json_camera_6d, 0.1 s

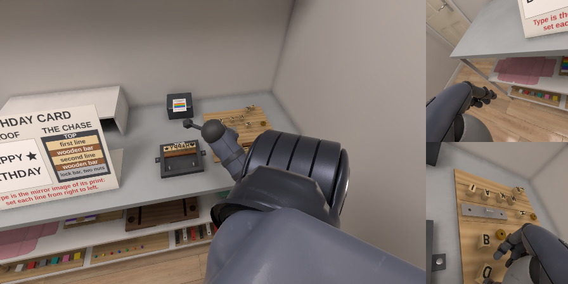R 34 25 787, 0 66 75, 44 -67 60, 17, tips 15 25 124, 15 70 125, 7 43 74, -9 40 66, -21 39 59. L -600 368 415, 0 67 75, 87 37 -33, 96, tips 15 12 123, 21 -106 124, 4 -106 125, -13 -107 122, -28 -104 102. Base. Head -60 48. Camera 654, 0 -67 -75
{"right": {"position": [0.034, 0.025, 0.787], "rotation": [-0.896, -0.333, 0.293, 0.443, -0.669, 0.597], "gripper": 0.017, "thumb": [0.015, 0.025, 0.124], "index": [0.015, 0.070, 0.125], "middle": [0.007, 0.043, 0.074], "ring": [-0.009, 0.040, 0.066], "little": [-0.021, 0.039, 0.059]}, "left": {"position": [-0.600, 0.368, 0.415], "rotation": [0.495, -0.648, 0.579, 0.869, 0.369, -0.330], "gripper": 0.096, "thumb": [0.015, 0.012, 0.123], "index": [0.021, -0.106, 0.124], "middle": [0.004, -0.106, 0.125], "ring": [-0.013, -0.107, 0.122], "little": [-0.028, -0.104, 0.102]}, "base": [0.000, 0.000, 0.000], "head": [-1.053, 0.842]}

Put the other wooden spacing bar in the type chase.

{"right": {"position": [0.056, 0.004, 0.775], "rotation": [-0.932, -0.271, 0.240, 0.362, -0.696, 0.620], "gripper": 0.017, "thumb": [0.015, 0.025, 0.124], "index": [0.015, 0.068, 0.124], "middle": [0.007, 0.043, 0.073], "ring": [-0.010, 0.040, 0.066], "little": [-0.021, 0.039, 0.059]}, "left": {"position": [-0.600, 0.368, 0.415], "rotation": [0.495, -0.648, 0.579, 0.869, 0.369, -0.329], "gripper": 0.096, "thumb": [0.015, 0.012, 0.123], "index": [0.021, -0.106, 0.124], "middle": [0.004, -0.106, 0.125], "ring": [-0.013, -0.107, 0.122], "little": [-0.028, -0.104, 0.102]}, "base": [0.000, 0.000, 0.000], "head": [-1.051, 0.842]}
